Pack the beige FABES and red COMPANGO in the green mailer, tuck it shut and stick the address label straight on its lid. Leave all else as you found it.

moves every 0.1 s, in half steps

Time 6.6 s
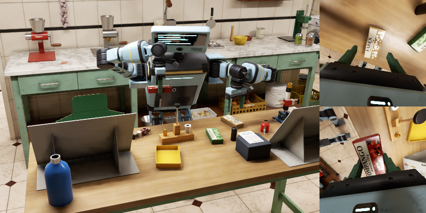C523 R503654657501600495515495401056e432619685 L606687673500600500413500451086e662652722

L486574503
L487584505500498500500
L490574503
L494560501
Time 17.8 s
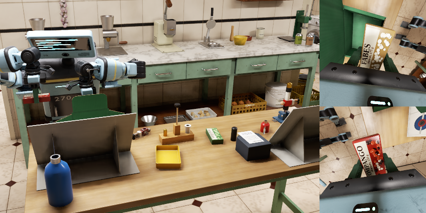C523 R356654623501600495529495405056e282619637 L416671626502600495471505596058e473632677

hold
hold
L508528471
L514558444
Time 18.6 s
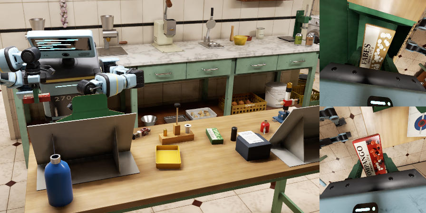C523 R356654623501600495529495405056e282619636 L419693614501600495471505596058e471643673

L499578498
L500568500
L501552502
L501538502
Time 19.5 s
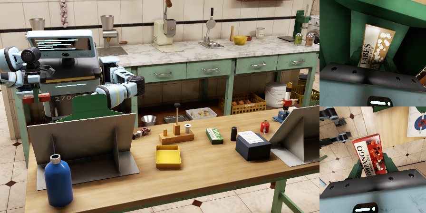C523 R356654624501600495529495405056e282619636 L419708614501600495471505596058e472652672

hold
hold
L500502500499500498500
L498496501
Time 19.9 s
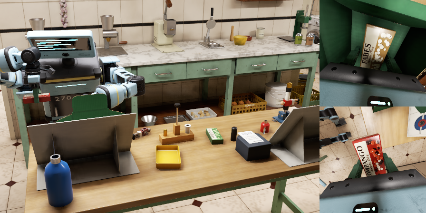C523 R356654623501600495529495405056e282619636 L419708614501600495471505596071e472652672

L497458504e499470503
L496414504
L496392504
L499394507501500502496
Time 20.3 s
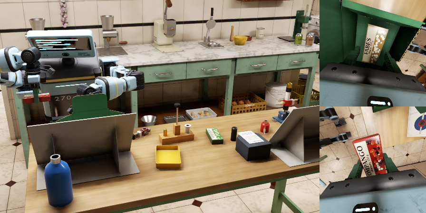C523 R356654624501600495529495405056e282619637 L418693615502600495471506595071e471644672

L517402512500500504500
R506500499 L536414518499500507492e531460529
R543504501 L555424524499500512500e548468541
R580508500 L567428527498500514493
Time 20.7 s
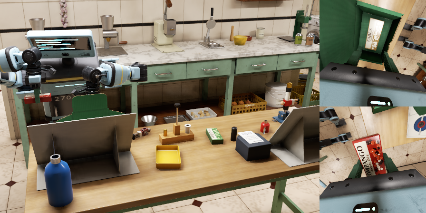C523 R360655623502600495529495404056e285618636 L425674618496600494471505595059e477635678

R600510499 L574432527498500514500
R602510498e590488488 L574434527498500514493
R600512499e593490493 L571440520499502516500
R601514501e595496497 L568448506497502517492
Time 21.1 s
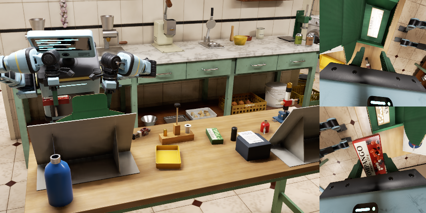C523 R382657623501600496529495405056e306616633 L441659624485599492471503596045e488633688

R600520499 L564474477497500517500
R597526496 L559498448497500517493
R589536493 L552514426497500517500
R581542493 L546520423497500517500
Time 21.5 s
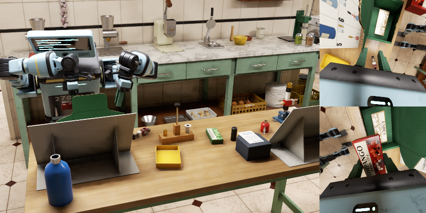C523 R403663623501600496529496404056e326619633 L454657614472595491471501596030e488636687

R578550490 L528516448e473504473
R574550492 Le489496492
R545532495497500499500
R515512499
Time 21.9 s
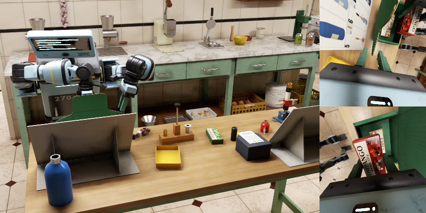C523 R417672621501600496529496404056e340624634 L457659607467594490471500596030e484636684

hold
hold
hold
R500498500
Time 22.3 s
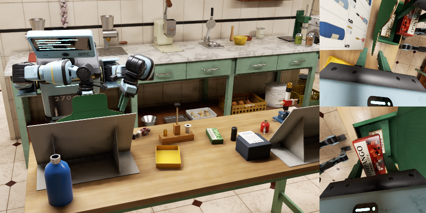C523 R417673621501600495529495404056e340624634 L457659607468594490471500596030e484636684

R504516489
R512546471
R515574468
R511584477
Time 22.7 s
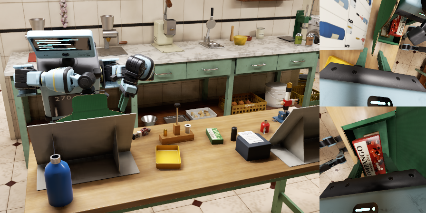C523 R419682617501600495529495404056e343630633 L457659607468594490471500596030e484636684

R505578488
R503566496e498530492
R500556500e497520495 L500500500
R500544500
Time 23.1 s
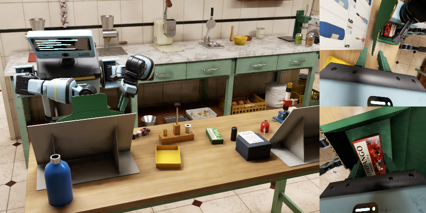C523 R420699615501600495529495404056e343637631 L457659607468594490471500596030e484636684

R500528500
hold
hold
R498500501500500500500
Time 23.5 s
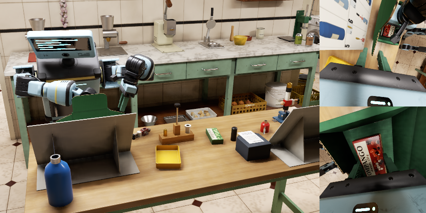C523 R420701615501600495529495404056e343639631 L457659607468594490471500596030e484636684

hold
R500500500
R500502500500500500513
hold
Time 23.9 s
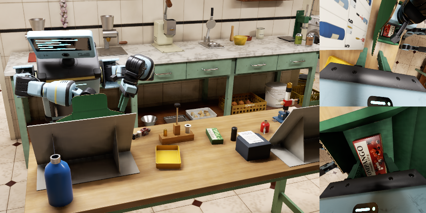C523 R420701615502600495529495404065e343639630 L457659607468594490471500596030e484636684

hold
hold
R501476502
R500436504
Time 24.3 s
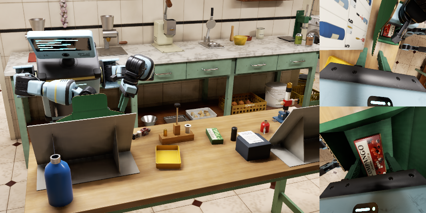C523 R420700615502600495529495404069e343638631 L457659607468594490471500596030e484637684

R496410504
R487408505501500497500
R470418499504500491494
R451432491506500486500
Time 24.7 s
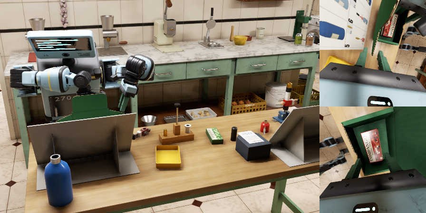C523 R415679616506600497529495404063e338629631 L458659607468594490471500596030e484636684

R436442483508500480491
R428446482509498478500e394488482
R427446483511498477495e391494488
R427446483511500477500e396500494
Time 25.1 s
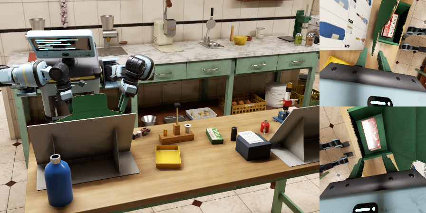C523 R400667612523597503529496404053e316626628 L457659607468594490471500596030e484636684

R426446481511500477495
R426446481511500477500
R436458474511498477495
R450474463510498475500
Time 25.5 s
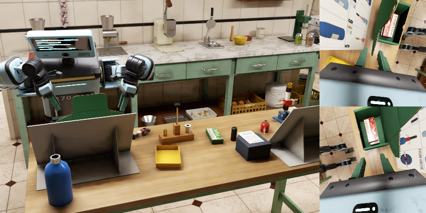C523 R386657608539592509529498404043e296629628 L457659607468594490471500596030e484636684

R468496446511500472493
R485518431512500471500
R496532421512498471494
R502540416512498470500
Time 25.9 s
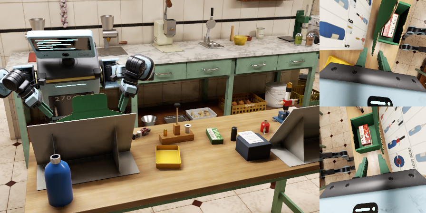C523 R381661591559579518529500404030e290640626 L457659607468594490471500596030e484636684

R502532434508500476500
R501516470
R502500495
hold
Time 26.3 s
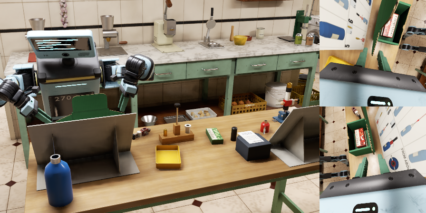C523 R381664585565573520529500404030e292645625 L457659607468594490471500596030e484636684

hold
R515516504 L494518501
R530528507e513508495 L489536505
R538534508e514510497 L488546506
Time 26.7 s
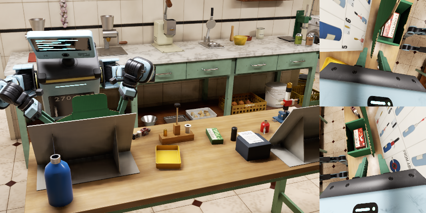C523 R386668586565574520529500404030e293646624 L456664608468594490471500596030e486639684

R535530507501500497493e517508494 L487544505500500500493
R531532509 L485542501e510518502
R527532509500500500500 L487542497500500500493e506518504
R516516505498500501493e510510497 L491520496e504508500
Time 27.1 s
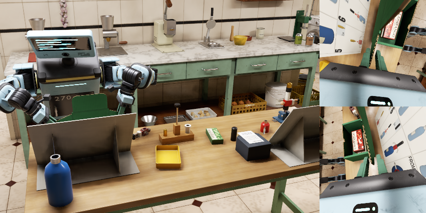C523 R392674587565573520529500404017e297648623 L453672608468594490471500596016e488643685

R505510502 L497510499e502502499
Le499498503
R500496500500500500494 L500498500500500500494
hold
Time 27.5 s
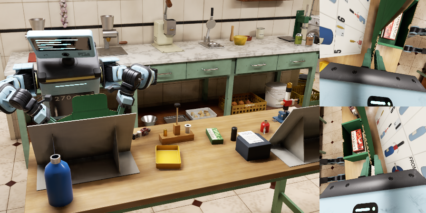C523 R392674587565573520529500404010e297649623 L453672608468594490471501596010e488643685

R500502500500500500497 L500502500500500500497
hold
R500500500500500500497 L500500500500500500497
hold
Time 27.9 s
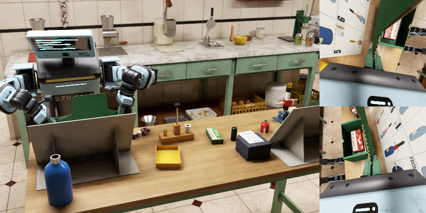C523 R393675587565573520529500404002e297649623 L453673608468594490471500596002e488644685

hold
hold
R497500508500514500500 L498500505500484500500
R496500515500532500504 L495500512500468500504
R496502522500542500500 L492500515500458500500
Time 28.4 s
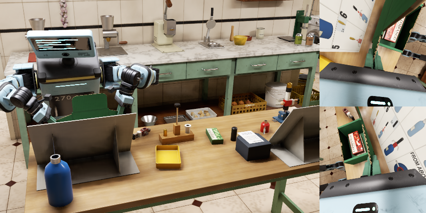C523 R392674589567573509514499401002e292648624 L452673610470594484456501590002e491644688

R497502526502548499500 L492500515501452502500
R499502530502552499500 L489500514501448502500
R502502530502552499500 L488500515500446500500e515488521
R505504531502550499500 L487500513500446500500e513484521
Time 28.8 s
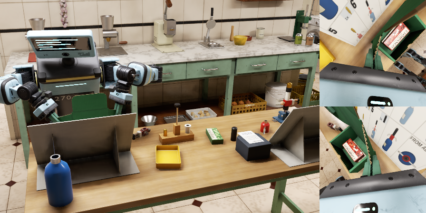C523 R392674595566573481474499403002e283642628 L450673613477594473425501566002e495643693

R508504529500550500500 L486500512497446499500e506484512
R513506529499550498500e520478499 L483500511497446499500e501484506
R514506529499552498500e534488492 L481500512497446499500
R516508528499552498500 L480500510496446500500
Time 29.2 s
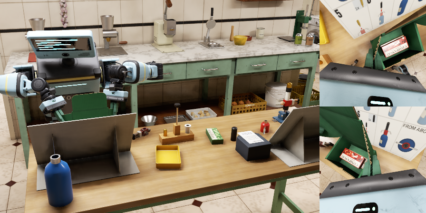C523 R394674600557571458443498418002e286636628 L447673615489593465407502536002e496640696

R520510526496552497500 L478502509494446501500
R522512525493554495500 L477504507489446501500
R523514524492554493500 L474504506487446502500
R524516521491548491500e597494493 L474506506483450502500
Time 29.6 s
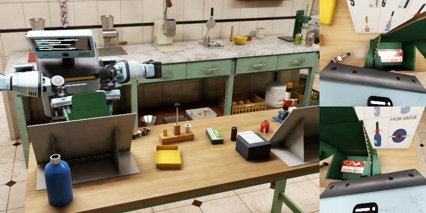C523 R398676606535563431412498453003e302633626 L442674617507589454401503489002e495637694

R522520520486544489500e596494499 L477508507480454501500
R519524520479536486500e587494503 L478512509473464500500
R513528518475524486500e577504506 L481516512468476498500
R508530516471512488500 L486518512468488494500
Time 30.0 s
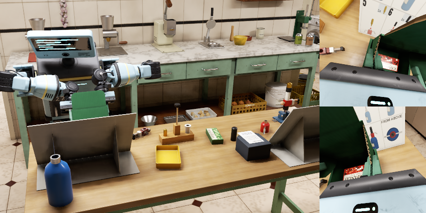C523 R401679610522544413403502477003e321631626 L438677620522576439407498464002e493637692

R505532513470502488500e549516504 L490520512468496489500
R501534511471496492500e542500508 L492520511470502488500
R500532509473494496500e545490513 L494520510472506489500
R501524506484496499500e531496509 L495514507483506493500
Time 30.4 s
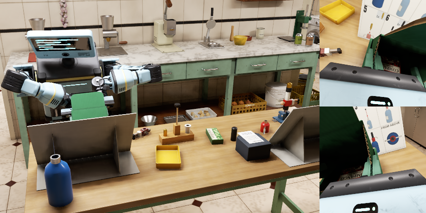C523 R401684611525520405403504476003e331632628 L437682622526558423406496465003e494641693

Re513502503 L495506503496504496500
R502510504504498503500 L495500498
hold
R504510503 L495500498504502498523
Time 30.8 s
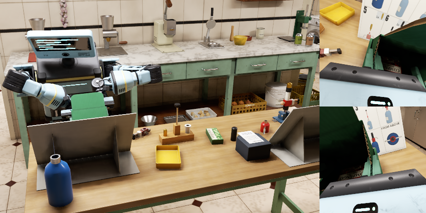C523 R401685612525519405403504476003e333632629 L437682623527556422406496465002e495642693

hold
hold
hold
L501498502
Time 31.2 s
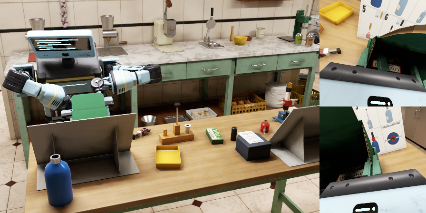C523 R401685612525519405403503475002e333632629 L437682622526557422406498466026e494642692

L493480526e501480506
L480456557e500464509
L477446565503506501500e500460518
L479450556508512498508
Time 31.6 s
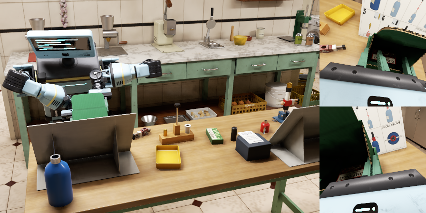C523 R401685612525520405403504475002e333632629 L433673633524558422405498469025e494636694

L482448540516522492500
L485442528524534486511
L488440517532546484500
L489440510534554483507
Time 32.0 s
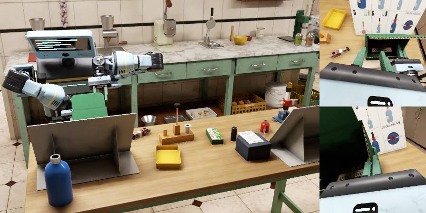C523 R401685612525520405403504475002e333632629 L430660639510571430401512498046e497628702

L489442505536556482500e505490513
L491442505536556482506e495496494
L492444502537558481500e482486482
L493444499539560480507
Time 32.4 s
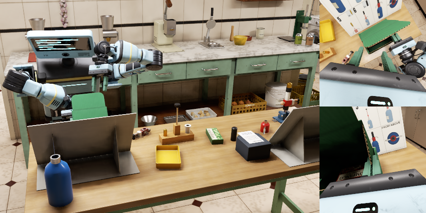C523 R401685612525520405403504475002e333632629 L428649640496585447409519538053e496626702

L490450489535556480500
L491458478533552481512
L491472464529546483500
L489482452525540487511
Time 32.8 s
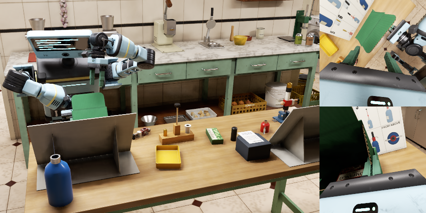C523 R401685612525520405403504475002e333632629 L425639634492597476437514577079e485621692

L486494433523536488500
L486500420521536487512
L488506419519532488500
L490508427517528489500
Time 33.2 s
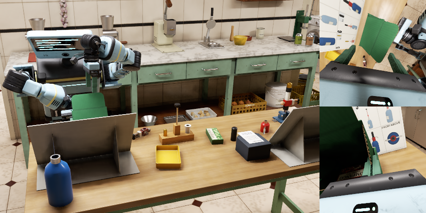C523 R401685612525520405403503475002e333632629 L422639618496600494460504592095e467620679

L491514437513524491500
L494536456508516494500e446506473
L498556479504508496500
L497556508
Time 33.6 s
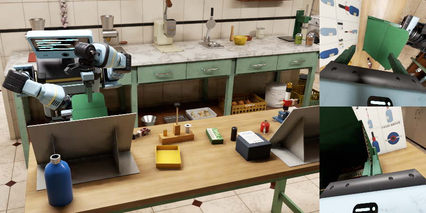C523 R401685612525520405403504475002e333632629 L421647611500600501470499595095e455622672

L490546534e551508517
L489542539497500499500e551502521
L491544531e539514511
L492552524e532522506
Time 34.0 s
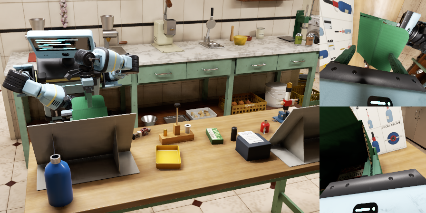C523 R401685612525519405403503475002e333632629 L418656618500600500470500596096e464624675

L495558521e529524503
L499558507e520524499
L502554495500500500491
L504550487
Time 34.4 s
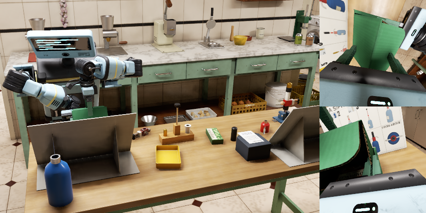C523 R401685612525520405403503475002e333632629 L418667620500600500470500596091e469629675

L507546479497500499485
L509538473492500497500
L511528472487500496500
L507518483489500496500
